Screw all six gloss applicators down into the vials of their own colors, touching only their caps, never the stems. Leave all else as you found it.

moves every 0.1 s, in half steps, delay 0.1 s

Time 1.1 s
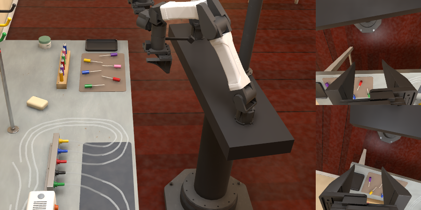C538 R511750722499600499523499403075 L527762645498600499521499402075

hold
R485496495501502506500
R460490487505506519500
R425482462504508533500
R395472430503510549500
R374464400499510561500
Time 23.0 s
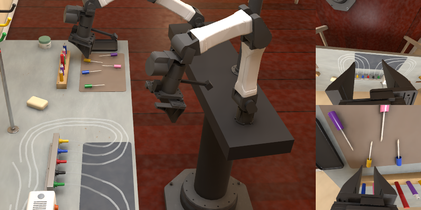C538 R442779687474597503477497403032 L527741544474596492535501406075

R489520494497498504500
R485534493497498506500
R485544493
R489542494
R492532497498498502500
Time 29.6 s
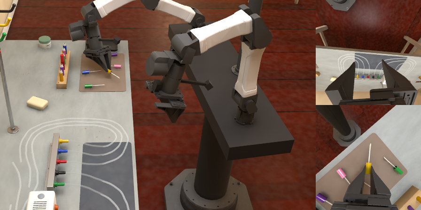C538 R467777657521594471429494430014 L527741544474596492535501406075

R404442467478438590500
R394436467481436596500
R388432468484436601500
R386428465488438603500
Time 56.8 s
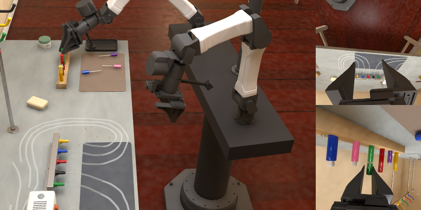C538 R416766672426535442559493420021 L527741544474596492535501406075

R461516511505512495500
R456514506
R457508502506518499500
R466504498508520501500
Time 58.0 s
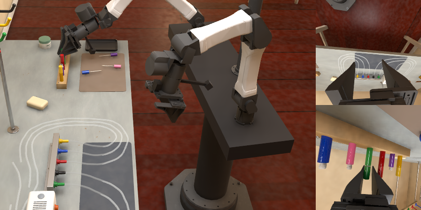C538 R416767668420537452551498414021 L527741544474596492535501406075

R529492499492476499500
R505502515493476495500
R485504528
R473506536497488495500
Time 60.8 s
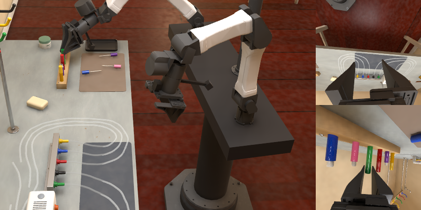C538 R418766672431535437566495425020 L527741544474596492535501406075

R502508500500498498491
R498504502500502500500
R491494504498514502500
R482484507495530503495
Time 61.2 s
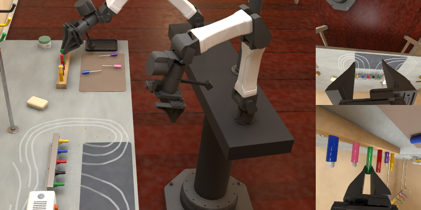C538 R418766672431536437566495425015 L527741544474596492535501406075

R479482515495552505500
R478482520495570503500
R482484523495584503500
R485488528494590501500
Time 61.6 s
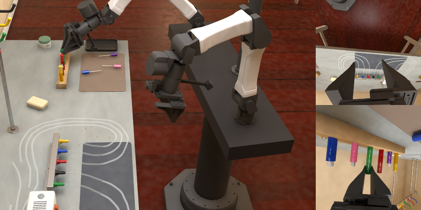C538 R417766671421535450552494415015 L527741544474596492535501406075

R490500531496594499500
R498512534497594495500
R504516535499594494500
R506518534499592494500
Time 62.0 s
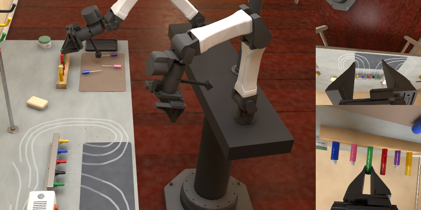C538 R417766671408535482517493402015 L527741544474596492535501406075

R507516528501588494500
R508514524501582496500
R507510516500564498500
R507506507498544498500
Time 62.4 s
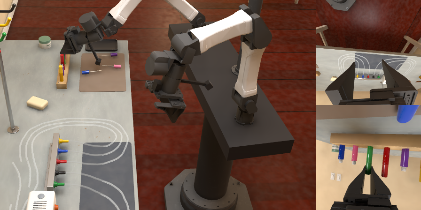C538 R416766672408536516481493402015 L527741544474596492535501406075

R507504505
hold
hold
R506506501500504500518
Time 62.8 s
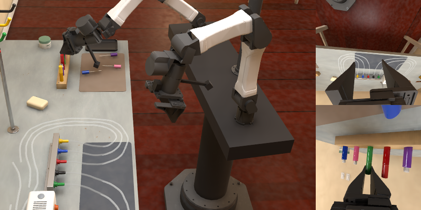C538 R416766672411536526469492405014 L527741544474596492535501406075

R506504499502502498500
R512494500502500498500
R524480502503500496500
R545466498504496491500
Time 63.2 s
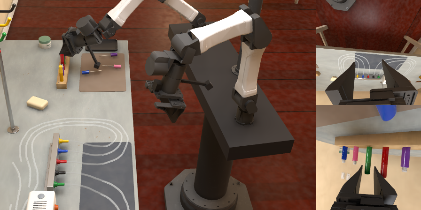C538 R417766672411536527468492405032 L527741544474596492535501406075

R561456489507490483500
R567482477511476461500
R568524470517460438500
R573562468517446416500
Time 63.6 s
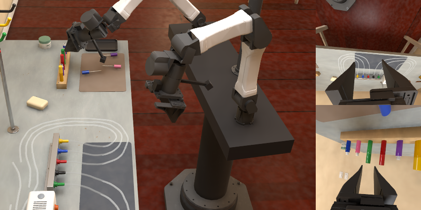C538 R423759670412541523473496404032 L527741544474596492535501406075

R585588470516436399500
R601606480510434390500
R618612489504438387500
R623600494498446396500
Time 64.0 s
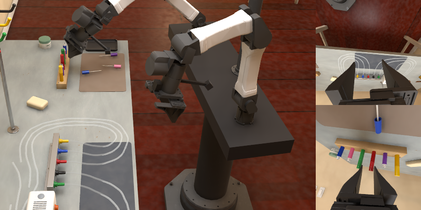C538 R427766665428569505498505400032 L527741544474596492535501406075

R617582495494456409500
R596560499494468432500
R569540498494478452500
R547524500
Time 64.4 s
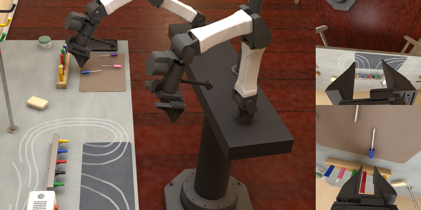C538 R438776664458590492518499402032 L527741544474596492535501406075

hold
hold
hold
R498512498498498500500
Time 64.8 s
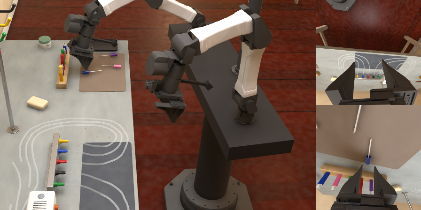C538 R442778663466593489521496402032 L527741544474596492535501406075

R491520494497498504500
R489536492
R491548494
R495546495
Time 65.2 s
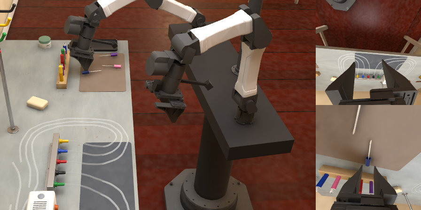C538 R442781663466593489521496402032 L527741544474596492535501406075

R496538497500498502500
R496524497
hold
hold
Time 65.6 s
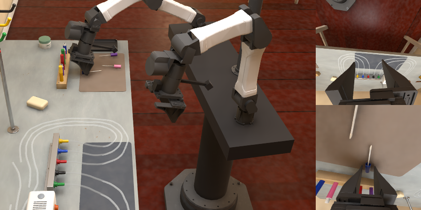C538 R442786663466593489522496402032 L527741544474596492535501406075

hold
R496504499500498500479
hold
hold
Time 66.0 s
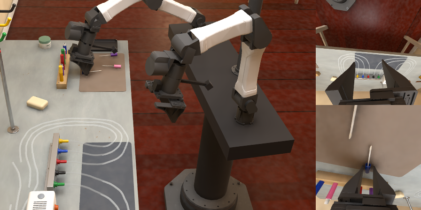C538 R442786663466593489522496402017 L527741544474596492535501406075

hold
hold
R502504500500498498496
hold
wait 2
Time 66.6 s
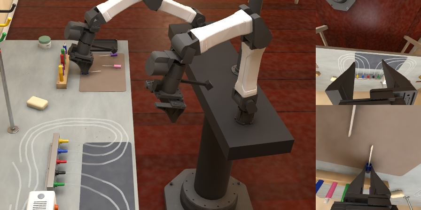C538 R441786663465593488522496402014 L527741544474596492535501406075

R504486503500502498500
R506470503500508498500
R514466502501524496500
R526470503499542494500
R544478502499566492500
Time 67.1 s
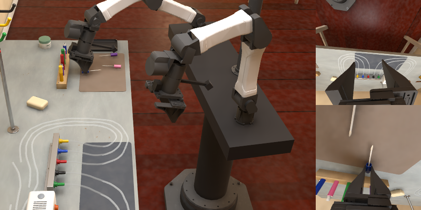C538 R442783663465593489518496402014 L527741544474596492535501406075

R565488501500588490500
R579494502500602490500
R582496505501612494500
R579498510502616500500
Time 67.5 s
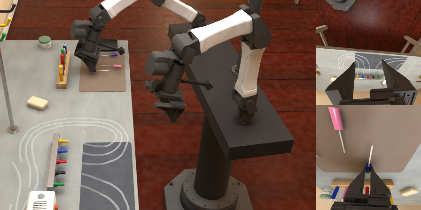C538 R451782662469595500485495401014 L527741544474596492535501406075

R574498515505614507500
R564500520506604511500
R551504519505588515500
R532516514503566515500
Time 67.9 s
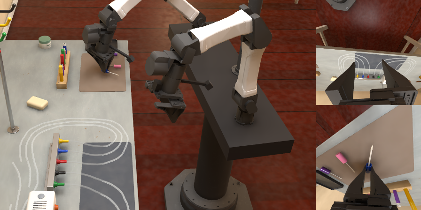C538 R464782663474595517441498419014 L527741544474596492535501406075

R513526508
R498524502
R490516500498512510500
R490512500499506506500
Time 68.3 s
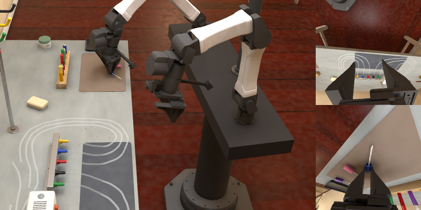C538 R468786665475594524426497433014 L527741544474596492535501406075

hold
hold
hold
R498504500500502502518
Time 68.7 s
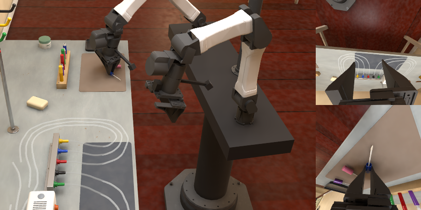C538 R468786665474594524425496434014 L527741544474596492535501406075

R500504498498500500500
R513500496494498489500
R523494494486496477500
R530490489472494463500
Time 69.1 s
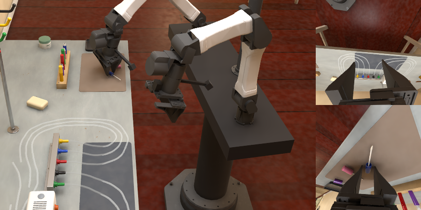C538 R468786665475594523425496434032 L527741544474596492535501406075

R535486488460494450500
R535488488451494443500
R535488488444494437500
R533490488442494437500
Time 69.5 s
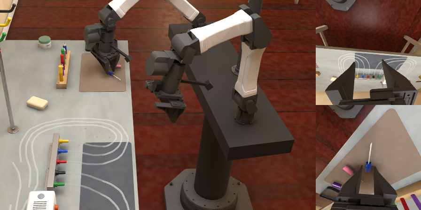C538 R468785665491599507424498435032 L527741544474596492535501406075

R530492489444494439500
R524494492451496446500
R519496493457496456500
R515500495468498466500
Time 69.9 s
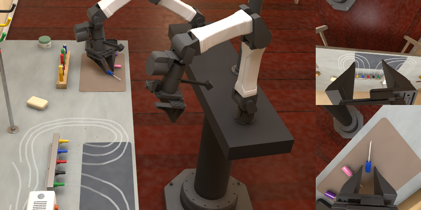C538 R468785665515597483424500435032 L527741544474596492535501406075

R511502496
hold
hold
hold
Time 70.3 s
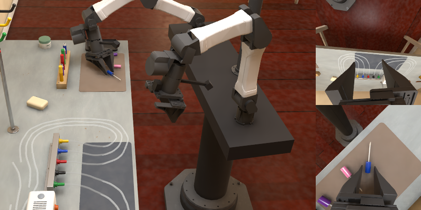C538 R468786664525593473424501435032 L527741544474596492535501406075

hold
R504500499496498497479
R504500499
hold
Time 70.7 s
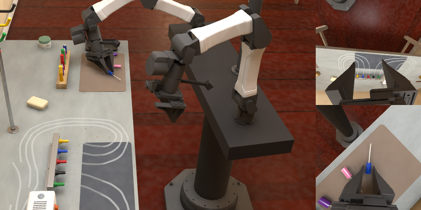C538 R469786664526593473425502434016 L527741544474596492535501406075

hold
hold
R504500499498500498496
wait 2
R502476502498498500500
R497454506500496502500
R476440508497490516500
R454434510494482533500
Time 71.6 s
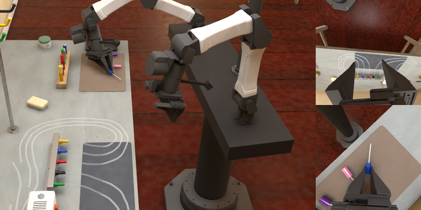C538 R468783664525593472425501434014 L527741544474596492535501406075

R433440521492470554500
R412444529491458574500
R390440533492450590500
R372432536494446601500
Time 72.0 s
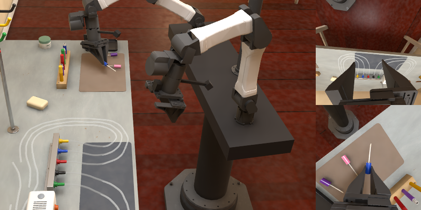C538 R461773667508595470434483427014 L527741544474596492535501406075

R361426538501446608500
R356422543506448613500
R353422549514450614500
R350418552520454615500
